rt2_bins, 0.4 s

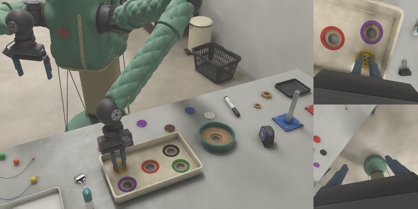R 637 73 228, 0 0 -100, 0 -100 0, 110. L 846 456 28, 21 15 -97, 57 -82 0, 20. Camera 1532 729 852, -78 -16 -61, -20 98 -1

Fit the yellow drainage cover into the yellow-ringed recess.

0 129 128 128 128 128 128 0 126 127 142 128 128 128 210
